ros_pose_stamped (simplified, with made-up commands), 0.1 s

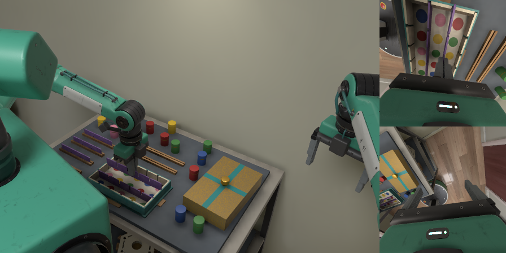R 647 -302 315, 0 0 -100, 0 -100 0, 110. L 478 224 69, -1 -2 -100, 97 22 -1, 2. Base. Camera -39 -472 858, 61 55 -58, 70 -72 5
right_pose: {position: {x: 0.6469, y: -0.3018, z: 0.3146}, orientation: {x: 1.000, y: 0.000, z: -0.001, w: 0.001}}
right_gripper: {position: 0.1100}
left_pose: {position: {x: 0.4783, y: 0.2245, z: 0.0690}, orientation: {x: 0.623, y: 0.782, z: -0.008, w: 0.003}}
left_gripper: {position: 0.0020}
base: {forward: 0.0000, left: 0.0000, turn_left: 0.000}

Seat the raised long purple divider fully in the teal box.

right_pose: {position: {x: 0.6467, y: -0.3015, z: 0.3151}, orientation: {x: 1.000, y: 0.000, z: -0.001, w: 0.001}}
left_pose: {position: {x: 0.4780, y: 0.2239, z: 0.0672}, orientation: {x: 0.623, y: 0.782, z: -0.005, w: 0.005}}
left_gripper: {position: 0.0000}
base: {forward: 0.0001, left: 0.0002, turn_left: 0.000}
